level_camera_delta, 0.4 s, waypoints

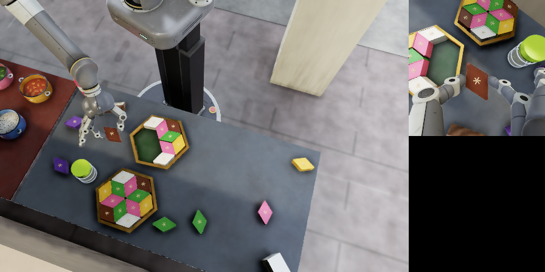R -350 1118 507, 19 86 -48, -93 0 -37, 45, tips 0 -35 176, 30 116 164, 0 33 178, -30 116 164. Camera 2034, 1 92 40, 100 -2 0

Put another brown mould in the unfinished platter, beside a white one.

R601510448500507500486t500502499i500500500m500497499r500500500
